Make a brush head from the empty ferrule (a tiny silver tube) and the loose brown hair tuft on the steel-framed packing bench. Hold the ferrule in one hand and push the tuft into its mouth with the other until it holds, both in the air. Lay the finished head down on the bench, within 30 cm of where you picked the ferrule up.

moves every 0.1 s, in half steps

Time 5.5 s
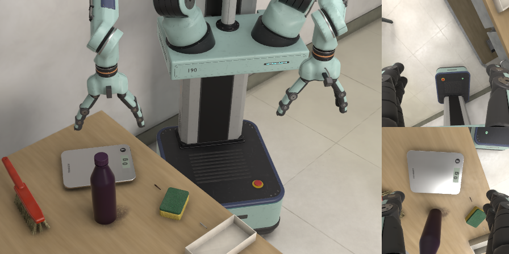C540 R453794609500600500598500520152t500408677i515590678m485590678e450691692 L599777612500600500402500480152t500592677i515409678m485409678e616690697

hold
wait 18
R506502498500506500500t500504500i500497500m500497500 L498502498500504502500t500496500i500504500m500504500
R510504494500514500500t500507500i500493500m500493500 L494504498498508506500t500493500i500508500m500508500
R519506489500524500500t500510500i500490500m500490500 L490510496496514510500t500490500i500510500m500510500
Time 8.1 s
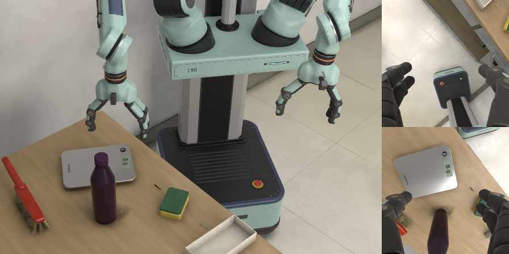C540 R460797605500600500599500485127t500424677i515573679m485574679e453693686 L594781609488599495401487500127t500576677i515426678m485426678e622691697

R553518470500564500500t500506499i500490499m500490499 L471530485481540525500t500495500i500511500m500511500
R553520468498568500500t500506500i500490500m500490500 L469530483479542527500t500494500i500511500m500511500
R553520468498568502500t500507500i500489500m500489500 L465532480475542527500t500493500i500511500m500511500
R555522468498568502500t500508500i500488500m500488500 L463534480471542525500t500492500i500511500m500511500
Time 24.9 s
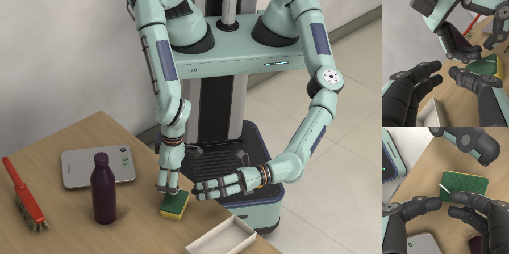C540 R499833584500600500482500402010t500483658i515516660m485515660e478715656 L520821568406502465476567570011t500518677i515484678m485484678e622800671

R508520490
R504520496
R502516498
R500512500
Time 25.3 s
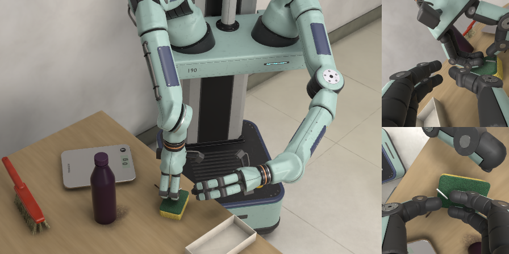C540 R501837583500600500482500402010t500483658i515516660m485515660e479718654 L520821568406502465476567570011t500518677i515484678m485484678e622800671

R500508500
hold
R500502500
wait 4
R500502500
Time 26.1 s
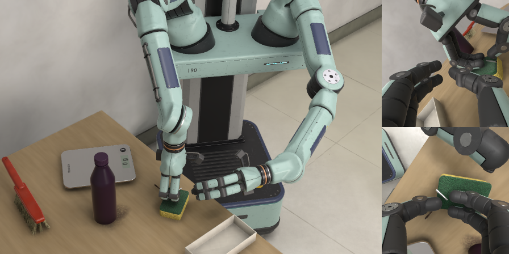C540 R501838583500600500482500402010t500483658i515516660m485515660e479719654 L520821568406502465476567570011t500518677i515484678m485484678e622800671

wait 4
R500502500
hold
hold
hold
R500502500m500501500
R500504500
Rm500501501
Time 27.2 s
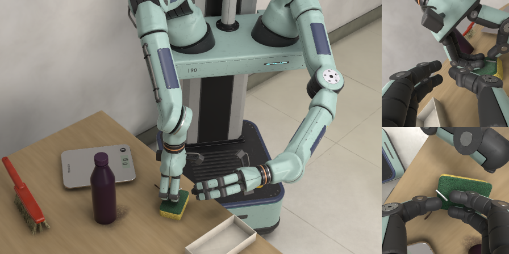C540 R501838583500600499482500402010t500483658i515516660m485515659e479719654 L520821568406502465476567570011t500518677i515484678m485484678e622800671

Rm500501501
hold
Rt500500501m500501501
hold
Ri500501501
R500504500
hold
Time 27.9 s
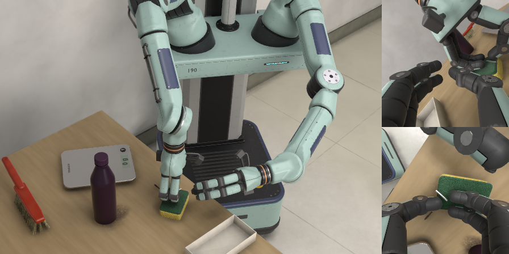C540 R501839583500600499482500402010t500483659i515516660m485516660e479719654 L520821568406502465476567570011t500518677i515484678m485484678e622800671

hold
hold
R500504500
hold
hold
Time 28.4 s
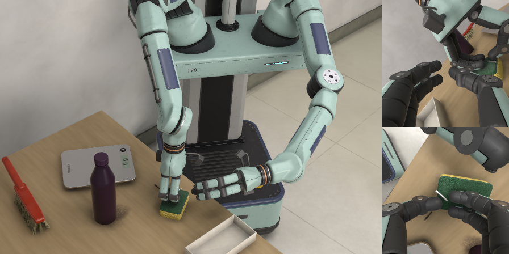C540 R501839583500600499482499402010t500483659i515516660m485516660e479719654 L520821568406502465476567570011t500518677i515484678m485484678e622800671

hold
R500498502
R500494502t500502500i500499501m500499501
Rt500505500i500495500m500495500
R500498500
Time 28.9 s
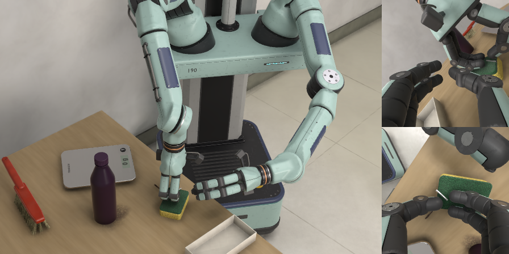C540 R500838583500600499482499402008t500484659i515515661m485515661e479719654 L520821568406502465476567570011t500518677i515484678m485484678e622800671

Rt500505500i500494500m500494500
Rt500504500i500495500m500495500
Rt500504500i500495500m500495500
Rt500504500i500494500m500494500
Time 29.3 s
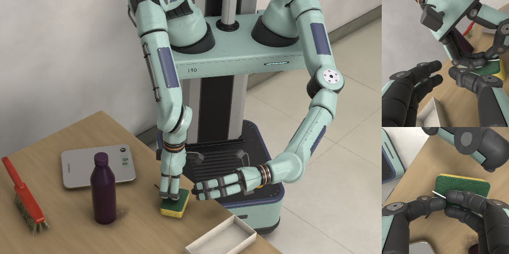C540 R500838583500600499482500402000t500490659i515509660m485509661e479719654 L520821568406502465476567570011t500518677i515484678m485484678e622800671

Rt500504500i500495500m500494500
Rt500505500i500495500
Rt500502499i500498499m500498499
Rt500505496i500495497m500495497
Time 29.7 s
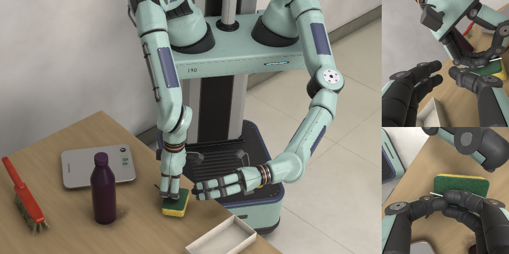C540 R500838583500600499482500402000t500493660i515505661m485505661e479719654 L520821568406502465476567570011t500518677i515484678m485484678e622800671

Rt500508494i500493495m500492495
Ri500493496
hold
hold
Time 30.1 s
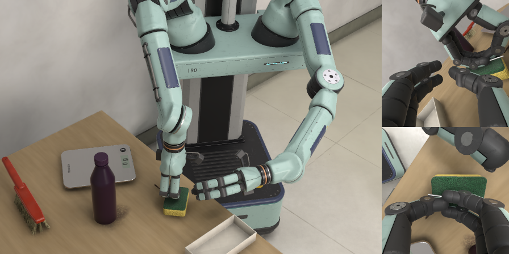C540 R500838583500600500482500402000t500494658i515503659m485503660e479719654 L520821568406502465476567570011t500518677i515484678m485484678e622800671

Rt500506496i500495497m500495496
Rt500500498i500501499m500501498
Rt500494500i500507500m500507500
Rt500492501i500508501m500508501
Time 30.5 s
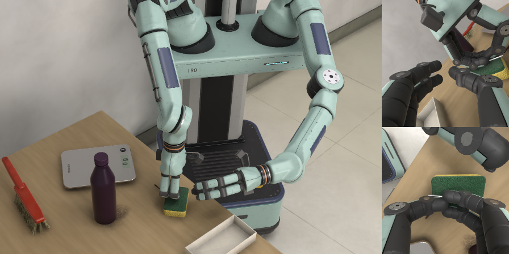C540 R500838583500600500482500402000t500493657i515505659m485505659e479719654 L520821568406502465476567570011t500518677i515484678m485484678e622800671

Ri500507501m500507501
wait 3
Rt500499500
Ri500501500
hold
hold
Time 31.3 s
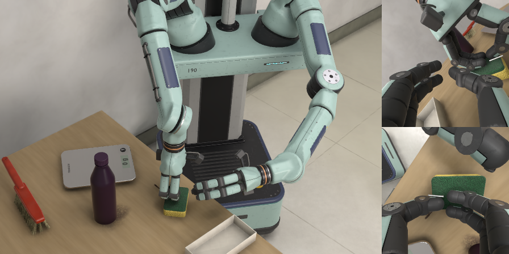C540 R500838583500600500482500402003t500486658i515512660m485512660e479719654 L520821568406502465476567570011t500518677i515484678m485484678e622800671

R500498500 L510500504
R500494500 L522500509
R502490500500496500500 L533498514
R502488500500492500500 L537498516
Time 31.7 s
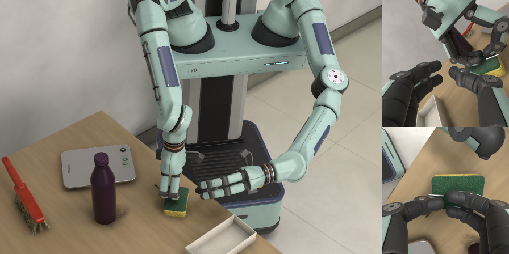C540 R501837583500600500482500402004t500486658i515512660m485512660e479718654 L524821570406502465475567570011t500518677i515484678m485484678e627800672

R500490500500482502500 L533500514
R500494500500468502500 L526500509
R502496500502454500500 L514500505
R502496500502444500500
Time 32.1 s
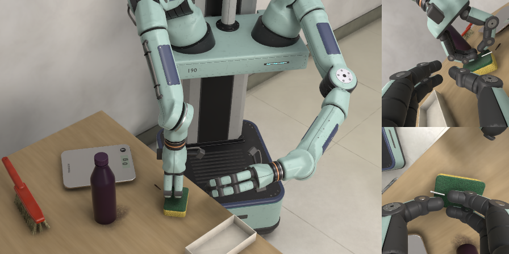C540 R501835583500600500504500400004t500486658i515512660m485512660e478718654 L530821572406502465476567570011t500518677i515484678m485484678e633801674

R500496498502438502500e486510497
R502496498502436502500
R502498500502440500500
R504498500502448500500
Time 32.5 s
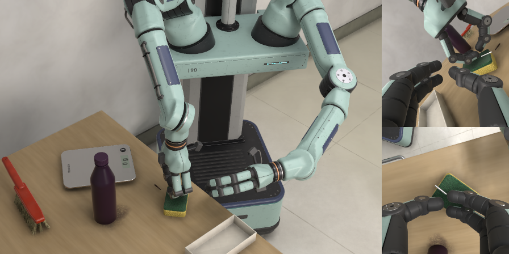C540 R501835583499600501542501409004t500486658i515512660m485512660e476720654 L530821572406502465476567570011t500518677i515484678m485484678e633800674

R502498500502462500500
R502498498502474500500
R500500498500486500500
R500500500
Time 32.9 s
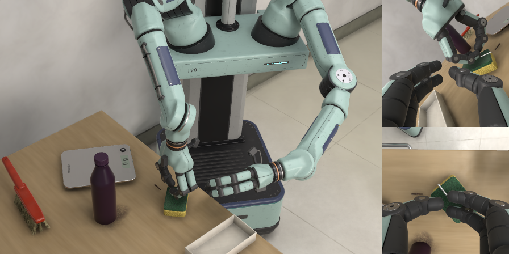C540 R501834582498600502564502423004t500486658i515512660m485512660e475721654 L530821572406502465476567570011t500518677i515484678m485484678e633800674

hold
hold
hold
R502500504500494500500
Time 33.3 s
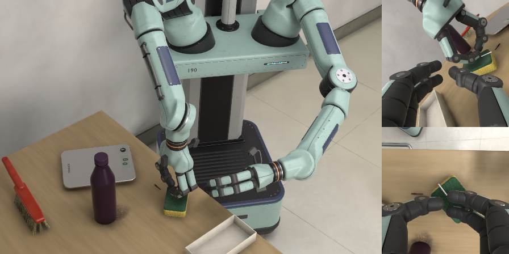C540 R501835583498600501565502424004t500486658i515512660m485512660e475721654 L530821572406502465476567570011t500518677i515484678m485484678e633800674

R502502506500486500500
R502506506502478500500
R502508506502476500500
R502510504500482500500
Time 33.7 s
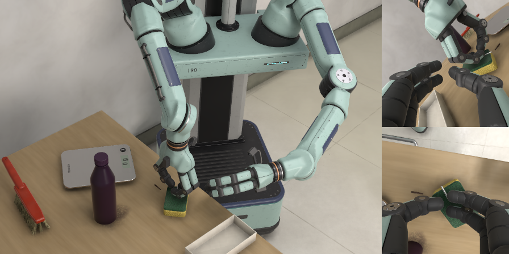C540 R502836584498600502576503435004t500486658i515512660m485512660e475721654 L530821572406502465476567570011t500518677i515484678m485484678e633800674

R502510502500490500500
R500510500
R500508500
hold
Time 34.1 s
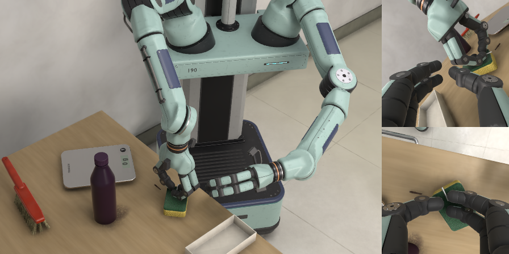C540 R502838584498600502577503437004t500486658i515512660m485512660e475722653 L530821572406502465476567570011t500518677i515484678m485484678e633800674

hold
hold
R500498500
R500494500
R500496502
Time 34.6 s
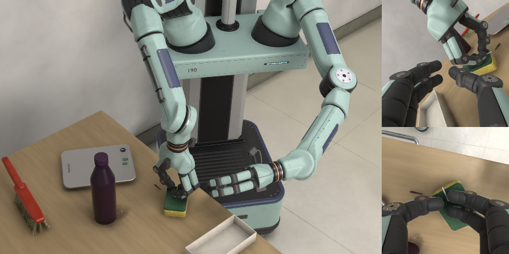C540 R502837584498600502577503437004t500486658i515512660m485512660e475722653 L530821572406502465476567570011t500518677i515484678m485484678e633800674

R502498502
R502502502
R500504502
hold
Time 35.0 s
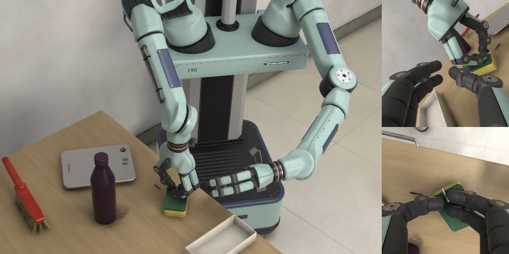C540 R502838584498600502577503437004t500486658i515512660m485512660e475722653 L530821572406502465476567570011t500518677i515484678m485484678e633800674

R500502500t500502500i500499500m500498500
R502500498t500505500i500495500m500495500
R504500498
R504500498t500504500m500495500
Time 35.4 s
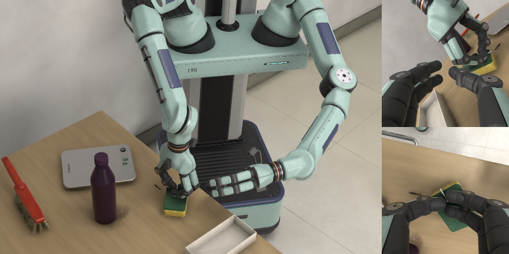C540 R502838584498600502577503437000t500490658i515509660m485509660e475722653 L530821572406502465476567570011t500518677i515484678m485484678e633800674

R504500496t500504500i500495500m500495500
R504500496t500504500i500495500m500495500
Rt500504500
R502500498t500501499i500499499m500498499
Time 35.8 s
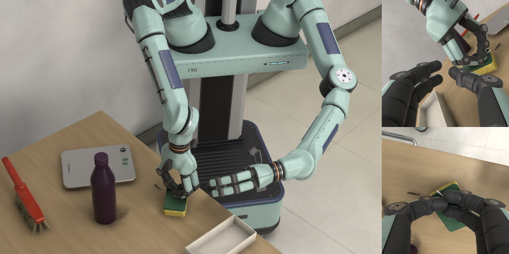C540 R503838584498600502577503437000t500493659i515505661m485505661e476722653 L530821572406502465476567570011t500518677i515484678m485484678e633800674

Rt500503498i500497498m500496498
hold
hold
hold
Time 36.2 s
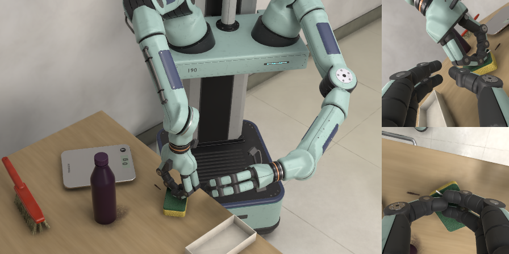C540 R503838583498600502577503437000t500493659i515505660m485504660e476723653 L530821572406502465476567570011t500518677i515484678m485484678e633800674

R498490500
R498482500500502500500
R500482500500512500500
R500488500502524498500
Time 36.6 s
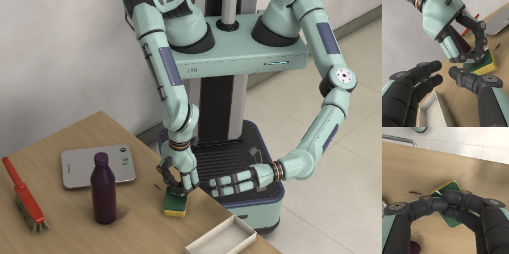C540 R503835583498600502574503432000t500493659i515505660m485504660e476721653 L530821572406502465476567570011t500518677i515484678m485484678e633800674

R500490500504538498500
R498490500504550498500
R500488500506556496500
R498486500506558496500
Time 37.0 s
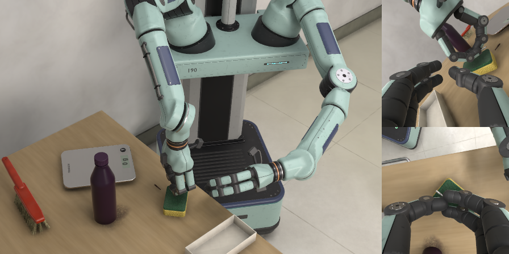C540 R503833583502600506545504411000t500493659i515505660m485504660e477721653 L530821572406502465476567570011t500518677i515484678m485484678e633800674

R498488500506560498500
R500486500508560500500e500504498
R500486498508558500500e500506498
R496488498510558500500e504504498
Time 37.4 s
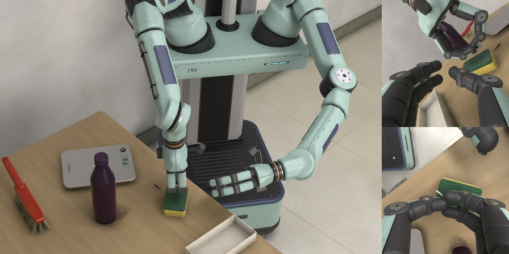C540 R503830583506599510503509400000t500493659i515505660m485504660e477721653 L530821572406502465476567570011t500518677i515484678m485484678e633800674

R498488500510558500500
R498488500510558500500
R496488500510558502500
R496488500510558502500
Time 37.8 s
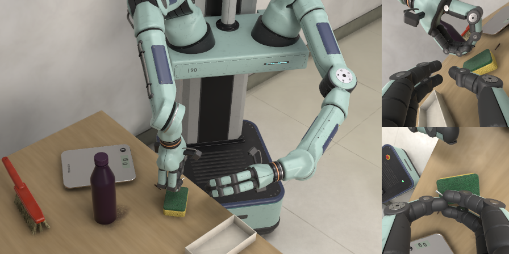C540 R502828583509599513467516407000t500493659i515505660m485504660e478721653 L530821572406502465476567570011t500518677i515484678m485484678e633800674

R498486500512558503500
R498488500512558505500 L498498500
R496488498514558505500 L490498500
R496488500514558505500 L480500499
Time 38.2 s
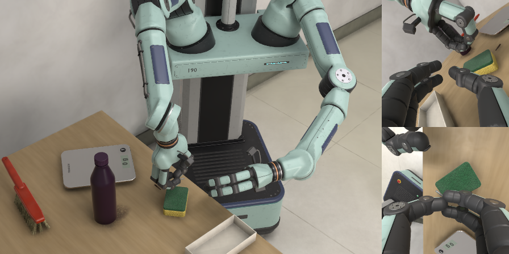C540 R502825583514597518427522435000t500493659i515505660m485504660e480722652 L528821572406502465476567570011t500518677i515484678m485484678e632800674

R494488500514558507500 L466500498
R496488500514558507500 L456500498500500502500
R496488498516556507500 L446500500
R494488498516554507500 L442500503
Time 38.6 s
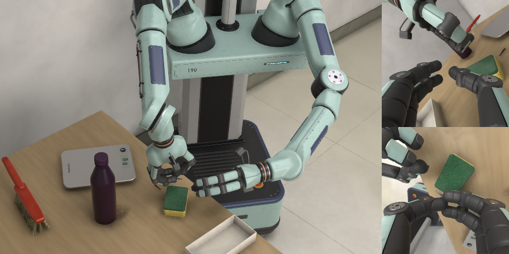C540 R501822583517596522407523473000t500493659i515505660m485504660e482723651 L519821571406501465475567570011t500518677i515484678m485484678e626801672

R494490500514548507500 L446498508498500500500
R496492500510538506500 L458500510
R496492500508524504500 L469500511
R496492500504512502500 L480500509
